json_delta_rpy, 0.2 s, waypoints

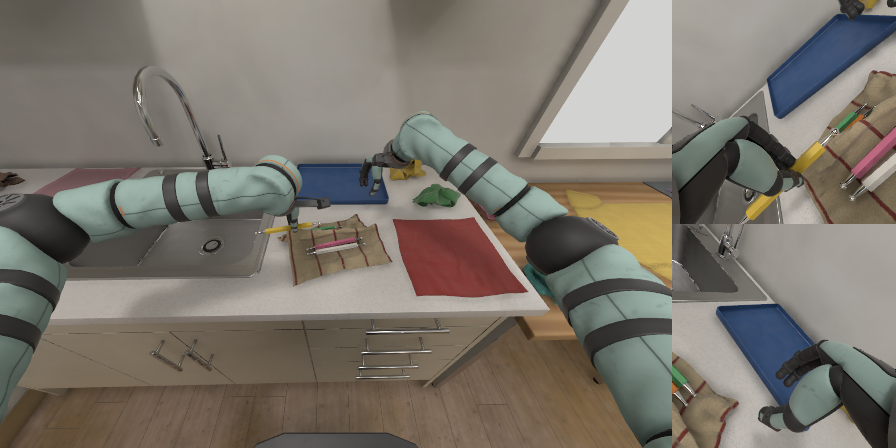R 662 -85 1023, -6 18 -98, 94 34 1, 36, tips 12 15 104, 18 63 106, 3 64 105. L 548 101 993, 1 -4 -100, -97 -23 0, 7, tips 12 -27 105, 16 -47 106, 4 -47 106. Base. Head 0 35. Camera 154 1 1362, 73 0 -68, 0 -100 0

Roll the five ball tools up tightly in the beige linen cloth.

{"right": {"position": {"x": 7.5, "y": -6.5, "z": -4.7}, "rotation": {"roll": 3.0, "pitch": 1.1, "yaw": 0.0}, "grip": 0.45, "thumb": {"thumb_x": 0.1, "thumb_y": -0.3, "thumb_z": 0.0}, "index": {"index_x": 0.0, "index_y": 0.1, "index_z": 0.0}, "middle": {"middle_x": 0.0, "middle_y": 0.4, "middle_z": 0.0}}, "left": {"position": {"x": 4.6, "y": -17.5, "z": -13.7}, "rotation": {"roll": -1.5, "pitch": -0.4, "yaw": 0.5}, "grip": 0.00, "thumb": {"thumb_x": 2.5, "thumb_y": -22.2, "thumb_z": -8.1}, "index": {"index_x": 0.3, "index_y": 12.8, "index_z": -5.2}, "middle": {"middle_x": 0.0, "middle_y": 7.3, "middle_z": -3.7}}, "base": {"forward": 0.1, "left": -0.1, "turn_left": 0.0}}
